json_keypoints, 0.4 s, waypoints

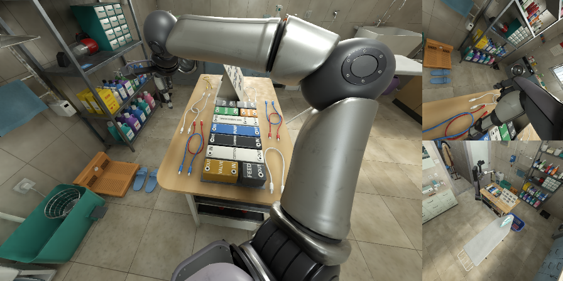R 540 -97 1048, 0 0 -100, 100 0 0, 60, tips 13 -11 103, 13 88 104, 5 36 63, -8 34 55. Base. Head -28 48. Camera 121 -38 1286, 59 -31 -74, -47 -88 0
{"arm": {"points": [540.5, -97.3, 1167.7, 500.3, -96.9, 1047.8, 580.4, -96.9, 1047.7], "thumb": [12.7, -10.6, 103.2], "index": [13.3, 87.7, 104.3], "middle": [4.8, 36.4, 62.9], "ring": [-8.5, 33.8, 55.2]}, "base": [0.0, 0.0, 0.000], "head": [-0.485, 0.834]}

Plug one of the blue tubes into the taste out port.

{"arm": {"points": [539.8, -96.6, 1152.6, 502.4, -95.5, 1032.6, 576.9, -96.8, 1032.5], "thumb": [12.7, -5.6, 103.7], "index": [12.3, 81.7, 103.8], "middle": [4.7, 36.4, 62.8], "ring": [-8.5, 33.8, 55.1]}, "base": [-0.1, -0.1, 0.000], "head": [-0.492, 0.836]}
